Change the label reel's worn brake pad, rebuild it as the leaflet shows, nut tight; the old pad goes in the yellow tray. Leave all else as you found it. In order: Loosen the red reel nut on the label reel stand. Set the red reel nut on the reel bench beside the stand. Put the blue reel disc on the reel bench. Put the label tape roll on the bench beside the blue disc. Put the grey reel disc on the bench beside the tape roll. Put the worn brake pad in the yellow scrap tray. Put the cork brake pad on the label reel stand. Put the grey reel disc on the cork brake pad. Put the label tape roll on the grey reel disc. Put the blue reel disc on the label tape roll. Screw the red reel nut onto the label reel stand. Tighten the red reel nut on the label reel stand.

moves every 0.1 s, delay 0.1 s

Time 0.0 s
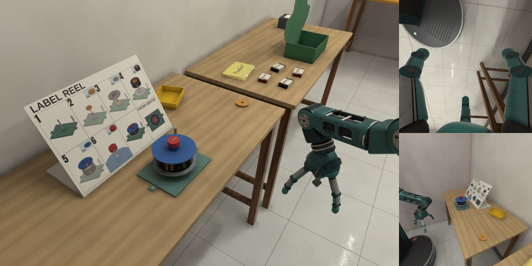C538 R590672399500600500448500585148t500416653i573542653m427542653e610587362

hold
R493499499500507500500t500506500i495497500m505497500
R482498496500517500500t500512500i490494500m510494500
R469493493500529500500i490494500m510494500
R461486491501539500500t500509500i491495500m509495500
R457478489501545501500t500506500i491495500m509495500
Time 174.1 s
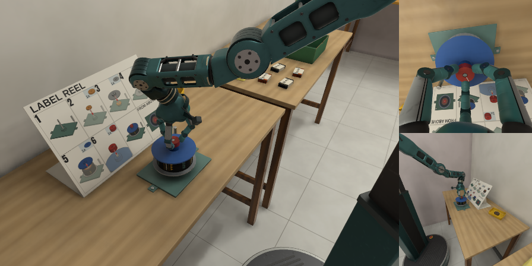C538 R482641422496600501403497478030t500477651i520511651m480512651e528561401

R500499501497559501500
R500499501497559501500
R500499501497559500500
R500499500497556500500
R500499500497546499500
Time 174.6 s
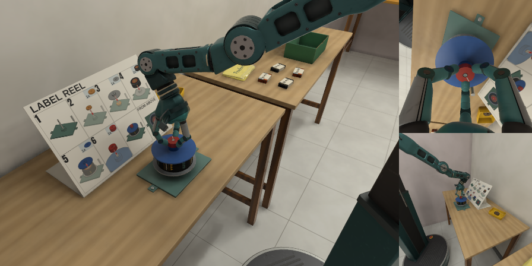C538 R482641422497600501440497580030t500477651i520512651m480512651e532563411

R501498500498536500500
R501499500499530500500
R501499499500528500500
R501498499499528500500
R501498499499528500500
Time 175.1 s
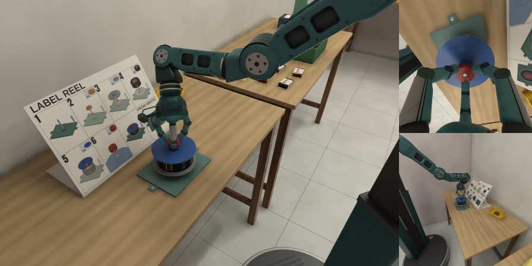C538 R482641422499600501492499600030t500477651i520512651m480512651e540570411

R501499499499528500500
R501498499500529500500
R501498499500529500500
R501498499500529500500
R501498499500529500500
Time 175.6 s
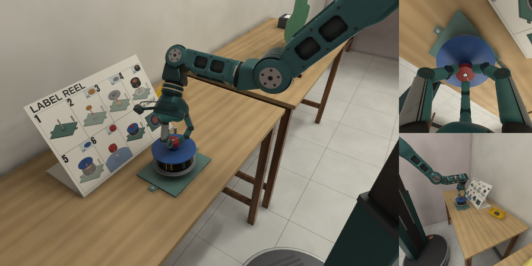C538 R482641422500600500541500591030t500477651i520512651m480512651e548577408

R500498499500528501500
R500498498501521501500
R500498498501515500500
R499498498500511500500
R499498498500511500500
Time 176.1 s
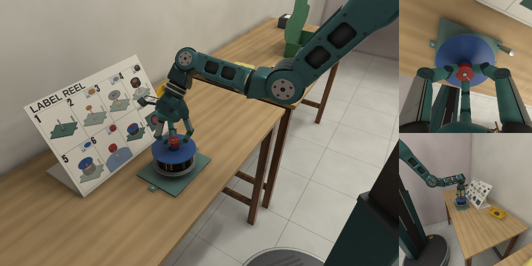C538 R483641422500600500573500569030t500476651i520511651m481511651e554582404

R499498499501511501500m523486485
R498498499501511500500
R498498499500511500500
R498498499500511500500
R498498499501511501500i475485484m522486486
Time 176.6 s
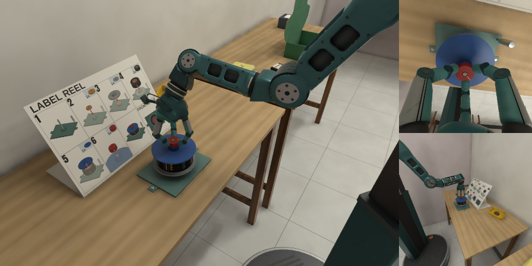C538 R483641422500600499583500556029t500476651i520511651m481511651e556583403

R498498499501512500500
R498498499501512500500
R498498499501513500500
R498499500500519501500i475484484m522486486
R497499500500525500500i475484484m521486486
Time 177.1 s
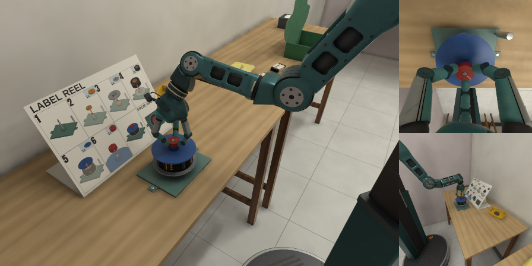C538 R483641422500600500591500541029t500475651i520511651m482511651e559585401

R500500500501494500500i475484484m522486486
Ri474483483m522486486
Rt500518491i473482483m522486486
Ri473482483m522486486
Ri473482483m522486486
